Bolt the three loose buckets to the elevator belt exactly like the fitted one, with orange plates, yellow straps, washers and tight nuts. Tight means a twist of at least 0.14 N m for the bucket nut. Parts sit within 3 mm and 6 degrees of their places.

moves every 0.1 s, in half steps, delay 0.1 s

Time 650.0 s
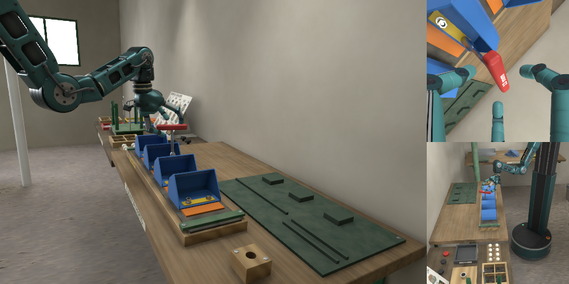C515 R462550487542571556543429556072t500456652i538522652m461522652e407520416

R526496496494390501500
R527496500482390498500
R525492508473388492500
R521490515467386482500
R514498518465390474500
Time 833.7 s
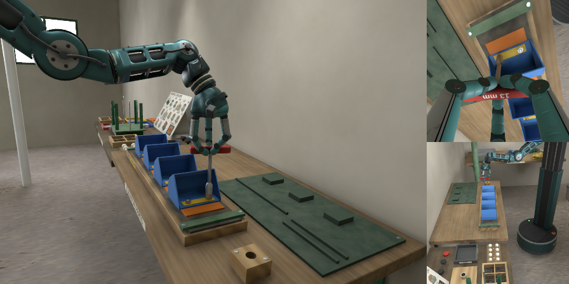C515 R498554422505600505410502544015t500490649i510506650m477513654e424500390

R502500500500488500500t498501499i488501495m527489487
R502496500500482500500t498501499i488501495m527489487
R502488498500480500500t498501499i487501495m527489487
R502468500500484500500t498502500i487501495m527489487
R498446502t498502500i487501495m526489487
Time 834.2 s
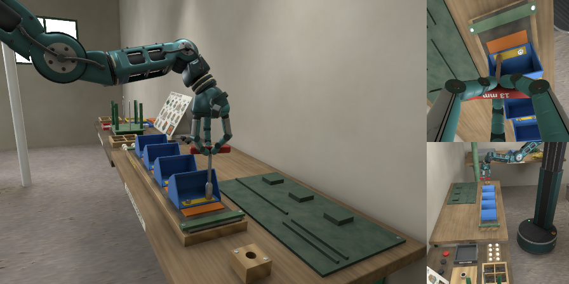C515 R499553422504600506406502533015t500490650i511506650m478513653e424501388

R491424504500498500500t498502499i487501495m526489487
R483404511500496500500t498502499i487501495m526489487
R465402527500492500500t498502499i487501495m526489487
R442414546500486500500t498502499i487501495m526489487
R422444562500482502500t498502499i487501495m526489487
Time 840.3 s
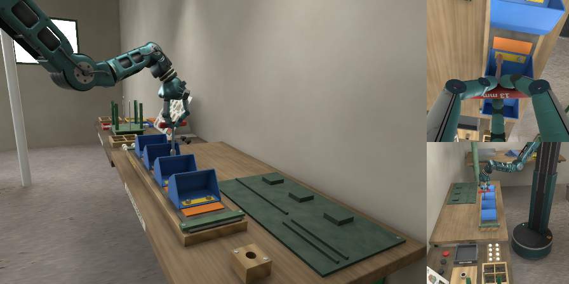C515 R466551489502600508400502491015t500490650i511506651m478513654e411508429

R500500500t498502499i487501495m526489487
R500504500t498502499i487501495m526489487
R500506500t498502499i487501495m526489487
R500508500t498502499i487501495m526489487
R500508500t498502499i487501495m526489487
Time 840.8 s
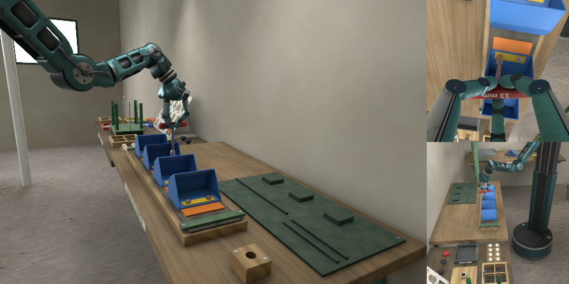C515 R465552489502600508400502491015t500490650i511506651m478513654e411508429

R500506500t498502499i487501495m526489487
R500504500t498502499i487501495m526489487
Rt498502499i487501495m526489487
Rt498502499i487501495m526489487
Rt498502499i487501495m526489487
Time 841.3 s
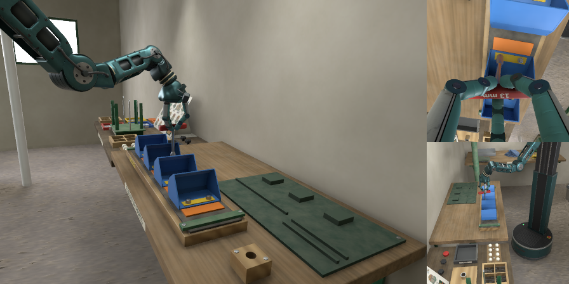C515 R466553489502600508400502491015t500490650i511506650m478513654e411508429

Rt498502499i487501495m526489487
R498498500500504500500t498502499i487501495m526489487
R498498500500512500500t498502499i487501495m526489487
R498500500500522500500t498502499i487501495m526489487
R496500499500536500500t498502499i487501495m526489487
R496500499500540500500t498502499i487501495m526489487
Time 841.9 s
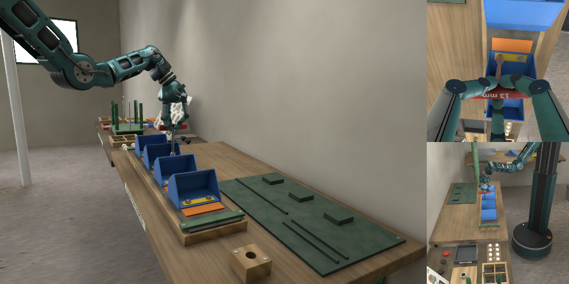C515 R465553489503600507400502503015t500490650i511506650m478513653e410508430

R498500500500532500500t498502499i487501495m527489487
R498500500498520500500t498501499i487501495m527489487
Rt498501499i487501495m527489487
Rt498501499i488501495m527489487
Rt498502500i488501495m527489487
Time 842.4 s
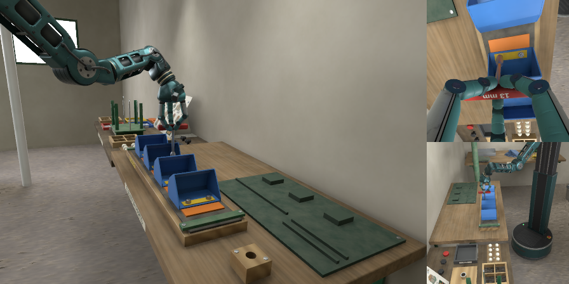C515 R465553488504600506403503523015t500490649i510506650m477513654e411505433

Rt498502500i488501495m527489487
R500500500500500500500t498502500i488501495m527489487
R500500500500492500500t498501499i487501495m527489487
R500498500500484500500t498501499i487501495m527489487
R502492500500480500500t498501499i488501495m527489487
R500482500500480500500t498502499i487501495m527489487
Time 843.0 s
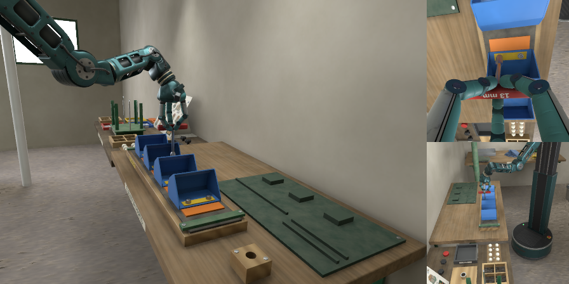C515 R465553488504600506401503514015t500490650i511506651m478513654e410506432

R491466496502486500500t498502499i487501495m526489487
R478460489502486500500t498502499i487501495m526489487
R463464481502478500500t498502499i487501495m526489487
R459478480502476500500t498502499i487501495m526489487
R471496485500482500500t498502499i487501495m526489487
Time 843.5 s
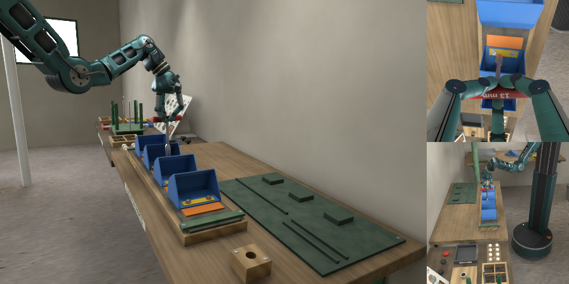C515 R458545485502600509400503494015t500490650i511506651m478513654e407512427

R487504493500490500500t498502499i487501495m526489487
R497504497t498502499i487501495m526489487
Rt498502499i487501495m526489487
Rt498502499i487501495m526489487
Rt498502499i487501495m526489487
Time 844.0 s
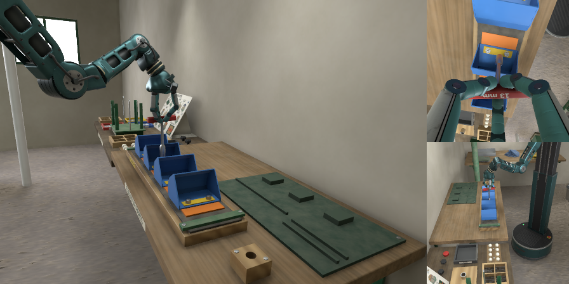C515 R457546484502600509401503490015t500490650i511506651m478513654e406513425

R495502497t498502499i487501495m526489487
R486510491t498502499i487501495m526489487
R478518487t498502499i487501495m526489487
R478524487t498502499i487501495m526489487
R486520491t498502499i487501495m526489487
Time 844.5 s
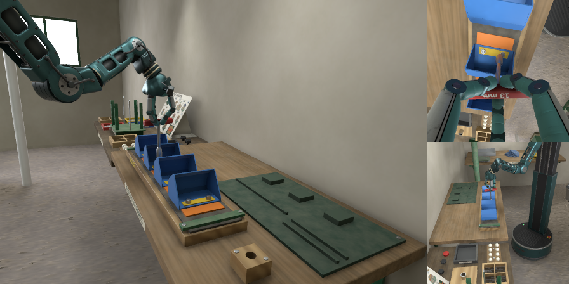C515 R453549482502600509401503490015t500490650i511506651m478513654e404515423

R493510494t498502499i487501495m526489487
Rt498502499i487501495m526489487
Rt498502499i487501495m526489487
Rt498502499i487501495m526489487
R500500500t498502499i487501495m526489487
R498502500t498502499i487501495m526489487
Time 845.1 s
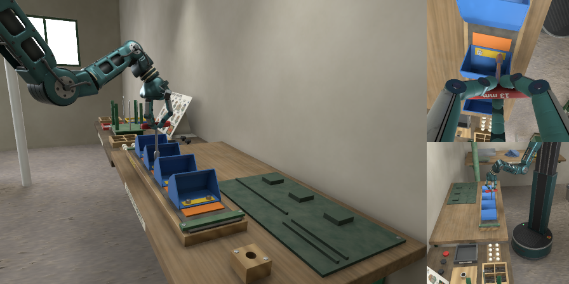C515 R452551481502600509401503490015t500490650i511506651m478513654e402517421

R498506500t498502499i487501495m526489487
R500508500t498502499i487501495m526489487
R500508498t498502499i487501495m526489487
R500506498t498502499i487501495m526489487
R500504500t498502499i487501495m526489487
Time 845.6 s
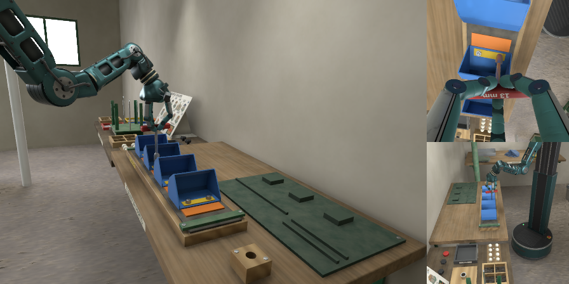C515 R452553481502600509401502490015t500490650i511506651m478513654e402517421

Rt498502499i487501495m526489487
Rt498502499i487501495m526489487
Rt498502499i487501495m526489487
Rt498502499i487501495m526489487
R500498500500504500500t498502499i487501495m526489487
R498498500500512500500t498502499i487501495m526489487
R496500499500524500500t498502499i487501495m526489487
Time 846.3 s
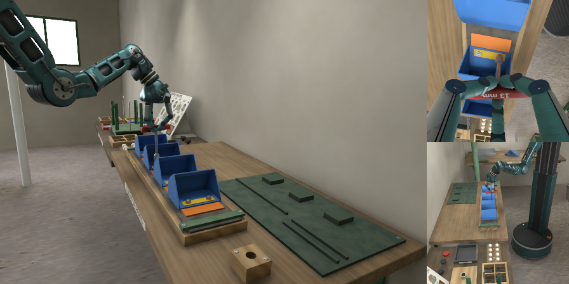C515 R452553481502600509400502491015t500490650i511506651m478513654e401517421

R496500501500540500500t498502499i487501495m526489487
R496500501500544500500t498502499i487501495m526489487
R496500501500534500500t498502499i487501494m527489486
R496500499500522500500t498501500i488501495m527489487
R498500500500512502500t498501499i488501495m527489486
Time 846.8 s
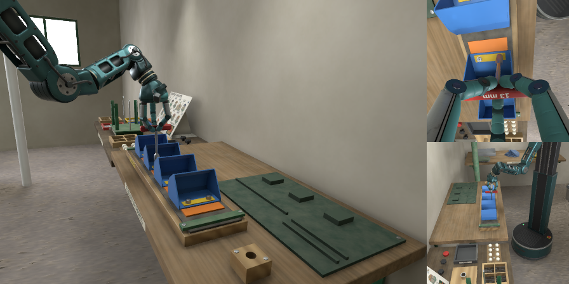C515 R451553481505600508403503523015t500490650i510506650m477513654e401515425

Rt498501499i488502495m527489486
R500500500500502500500t498501499i488502495m527489486
Rt498501499i488502495m527489486
R498500500500506500500t498501500i488502495m527489487
R498500502500514500500t498501500i488502495m527489487
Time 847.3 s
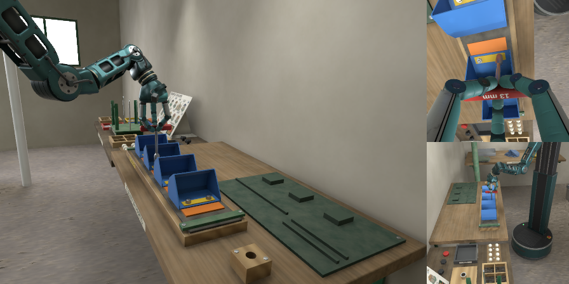C515 R451554481504600508403502526015t500490649i510506650m477513654e402515425

R498500502500522500500t498501500i488502495m527488486
R496500501500526500500t498501499i488502495m527488486
R496500501500522500500t498501499i488502495m527488486
Rt498501500i488502496m527488487
Rt498500500i488502495m527488486
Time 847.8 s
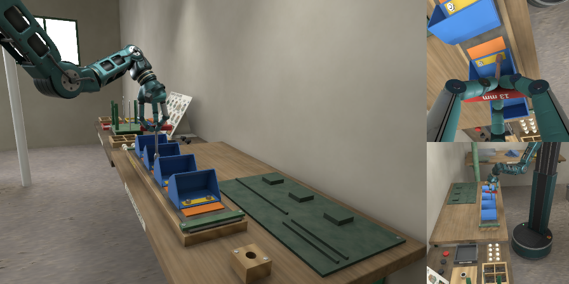C515 R450554481506600507409502541015t500491649i510506650m477514654e402513427

Rt498500500i489502495m527488486
Rt498500500i489502496m527488487
R500498500500498500500t500505497i489494493m524486489
R500498500498488500500
R502494500498482500500
R502484498500480502500
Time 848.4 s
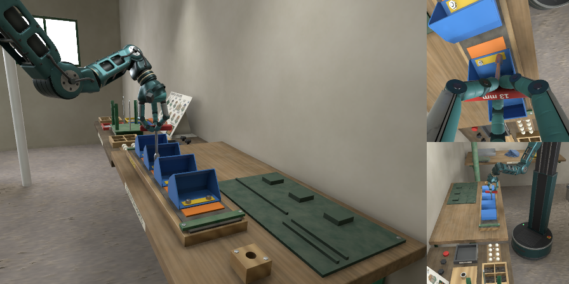C515 R451553482505600507406503535014t500492648i510506650m477513654e402513427

R502474498500482500500t500503499
R500468498
R498476498
R500486500
hold
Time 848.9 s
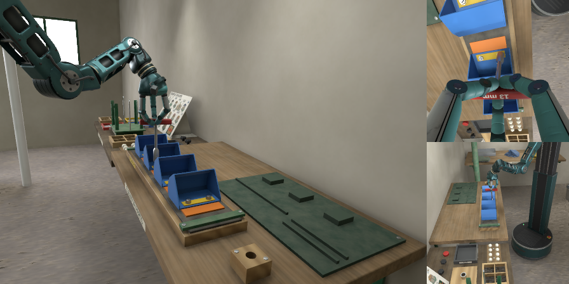C515 R451548481505600507403503526013t500493648i509505650m477513654e402513427

hold
hold
R500486498
R501472494
R511452480
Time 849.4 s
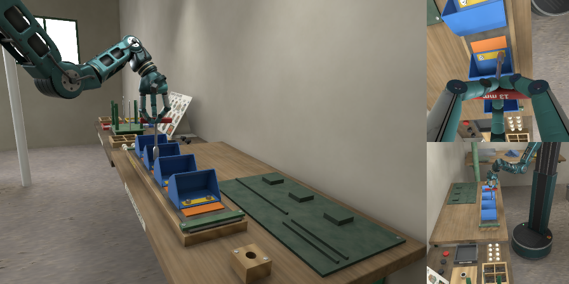C515 R451546481505600507403503526013t500493648i509505650m477513654e402513427

R524438465500502500500
R543434438i489495494m524487488
R556442416498502500500
R563460402496504499500t500502499i489495494m525487488
R567474394496504499500i489495494m525487488
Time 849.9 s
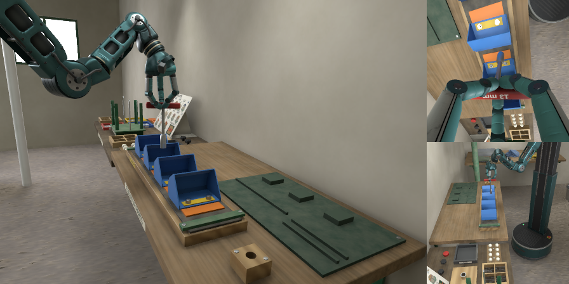C515 R461531466505600507404503528013t500493648i509505650m477513654e408512425

R570488393496504499500i489495494m525487488
R569496395497504497500i489495494m525487488
R569504395497504497500i489495494m525487488
R569510395497504497500i489495494m525487488
R569514395i489495494m525487488
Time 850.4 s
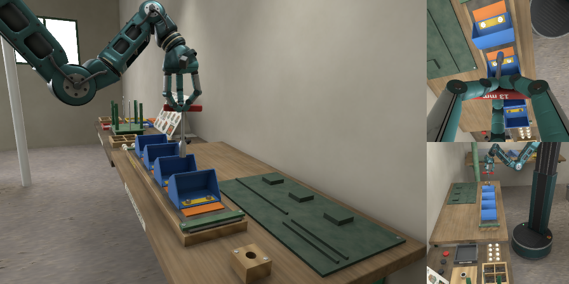C515 R480529436507600503405505531013t500493649i509505650m477513654e418515412

R569518395497502497500i489495493m525488487
R567522394497504497500i489495493m525488487
R567524396497504497500i489495493m525488487
R566528398497504497500i489496493m525488487
R566530400497504497500i489496493m525488487
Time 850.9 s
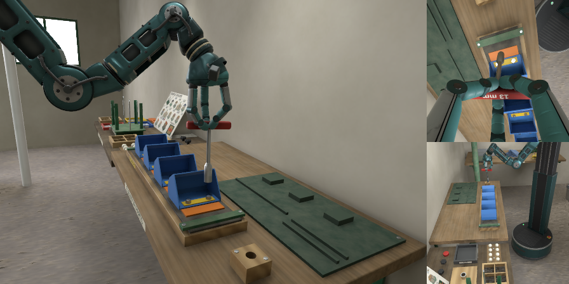C515 R499535407508600501406507534013t500492649i509505650m477513654e424515398

R566534400497504497500i489496494m525488487
R565538404i489496494m525488487
R553542420497502497500i489496494m525488487
R541542438i489496494m525488487
R524536465498502498500i489496494m526488487
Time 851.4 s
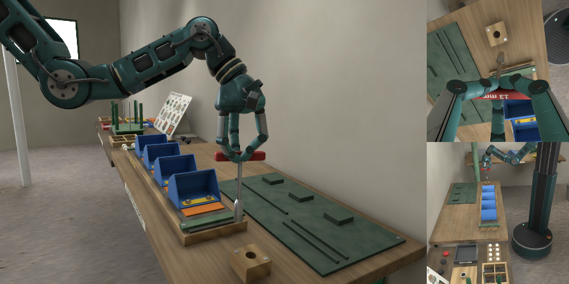C515 R515546382509600498407509536013t500492649i509505650m477513654e431512386

R511526488i489496494m526488487
R502514498i489496494m526488487
Ri489496494m526488487
Ri489496494m526488487
R500498502i489496494m526488487
Ri489496494m526488487
